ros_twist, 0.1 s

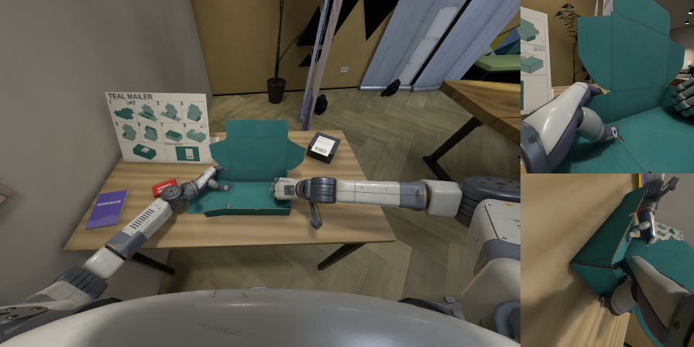R 496 -99 806, 58 -12 -81, 4 99 -12, 24, tips 13 28 123, 20 69 124, 4 67 124, -12 66 121, -28 68 109. L 557 128 807, 17 -81 -56, -87 14 -47, 40, tips 15 -19 124, 22 -74 125, 4 -75 125, -13 -75 121, -28 -77 109. Base. Head 0 52. Camera 125 -1 1401, 62 0 -79, 0 -100 0

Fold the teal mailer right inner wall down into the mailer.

right_twist: {linear: {x: -0.001, y: 0.000, z: -0.010}, angular: {x: 0.00, y: -0.49, z: 0.08}}
right_gripper: {position: 0.019}
right_thumb: {thumb_x: 0.000, thumb_y: 0.000, thumb_z: 0.000}
right_index: {index_x: 0.000, index_y: 0.000, index_z: 0.000}
right_middle: {middle_x: 0.000, middle_y: 0.000, middle_z: 0.000}
right_ring: {ring_x: 0.000, ring_y: 0.000, ring_z: 0.000}
right_little: {little_x: 0.000, little_y: 0.000, little_z: 0.000}
left_twist: {linear: {x: 0.000, y: 0.000, z: 0.000}, angular: {x: 0.00, y: 0.00, z: 0.00}}
left_gripper: {position: 0.046}
left_thumb: {thumb_x: 0.000, thumb_y: 0.000, thumb_z: 0.000}
left_index: {index_x: -0.003, index_y: -0.001, index_z: 0.010}
left_middle: {middle_x: 0.000, middle_y: 0.000, middle_z: 0.000}
left_ring: {ring_x: 0.000, ring_y: 0.000, ring_z: 0.000}
left_little: {little_x: 0.000, little_y: 0.000, little_z: 0.000}
cmd_vel: {linear: {x: 0.000, y: 0.000}, angular: {z: 0.00}}
head: {pan: 0.00, tilt: 0.00}
